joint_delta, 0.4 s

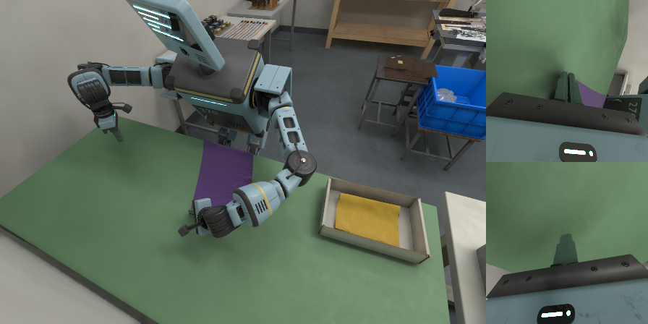R joints 139 57 -88 116 105 -101 -74, 445 -270 162, 0 -1 -100, 71 70 -1, 0. L joints 105 38 -77 76 126 -75 -17, 566 123 30, -22 -75 -63, -62 -39 68, 2. Torso joints 333. Base. Camera 863 499 751, -60 -31 -73, -41 91 -5

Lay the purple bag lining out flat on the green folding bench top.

R501500500500501499500500 L551447445381497546704498
